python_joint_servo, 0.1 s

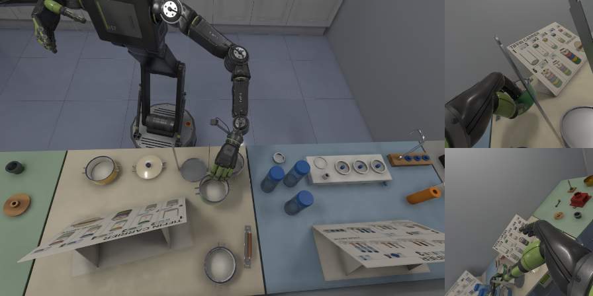R joints 108 33 -67 134 -128 88 -12, 405 26 1334, 44 86 -23, 86 -49 -18, 96, tips 15 -12 123, 21 106 124, 4 106 125, -13 107 122, -28 104 102. L joints 42 68 -52 62 -22 23 102, 601 520 960, 55 -22 -81, -81 7 -58, 5, tips 16 -33 125, 21 -55 125, 4 -51 125, -13 -49 122, -28 -62 109. Torso joints 464. Base. Camera 919 559 1764, -48 -3 -87, -19 98 7
right.servo_j([1.879, 0.570, -1.161, 2.345, -2.231, 1.528, -0.217])
right.gripper.move(0.096)
right.move_thumb(0.015, -0.012, 0.123)
right.move_index(0.021, 0.106, 0.124)
right.move_middle(0.004, 0.106, 0.125)
right.move_ring(-0.013, 0.107, 0.122)
right.move_little(-0.028, 0.104, 0.102)
left.servo_j([0.736, 1.191, -0.908, 1.080, -0.381, 0.402, 1.786])
left.gripper.move(0.005)
left.move_thumb(0.016, -0.033, 0.125)
left.move_index(0.021, -0.055, 0.125)
left.move_middle(0.004, -0.051, 0.125)
left.move_ring(-0.013, -0.049, 0.122)
left.move_little(-0.028, -0.062, 0.109)
torso.move(0.464)
base.move(0.000, 0.000, 0.000)

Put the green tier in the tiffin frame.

right.servo_j([1.869, 0.587, -1.159, 2.346, -2.232, 1.515, -0.226])
left.servo_j([0.744, 1.189, -0.916, 1.086, -0.388, 0.393, 1.793])
left.gripper.move(0.000)
left.move_thumb(0.015, -0.041, 0.123)
left.move_index(0.020, -0.050, 0.124)
left.move_ring(-0.013, -0.047, 0.121)
left.move_little(-0.027, -0.062, 0.109)
base.move(0.028, -0.022, 0.074)
